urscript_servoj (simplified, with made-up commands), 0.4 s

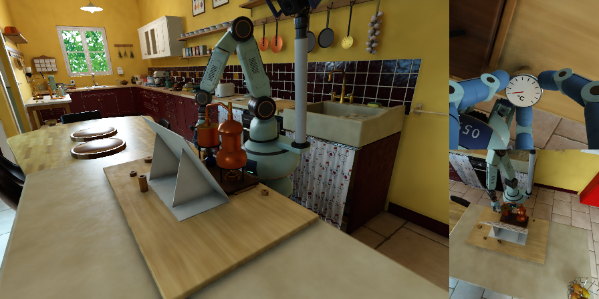R joints 22 6 143 23 24 57, 291 -85 73, 11 9 -99, -16 -98 -10, 32, tips 0 -25 147, 21 12 146, -20 12 147. Torso joints 308. Base. Camera 815 935 477, -50 -79 -34, -84 55 -4
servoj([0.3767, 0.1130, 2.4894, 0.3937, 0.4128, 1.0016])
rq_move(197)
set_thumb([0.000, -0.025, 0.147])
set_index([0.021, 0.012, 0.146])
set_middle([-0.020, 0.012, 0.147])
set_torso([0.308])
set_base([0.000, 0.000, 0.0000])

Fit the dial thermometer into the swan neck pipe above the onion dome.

servoj([0.3801, 0.0357, 2.4676, 0.3242, 0.5068, 1.0763])
rq_move(224)
set_thumb([0.000, -0.016, 0.142])
set_index([0.012, 0.007, 0.142])
set_middle([-0.008, 0.005, 0.141])
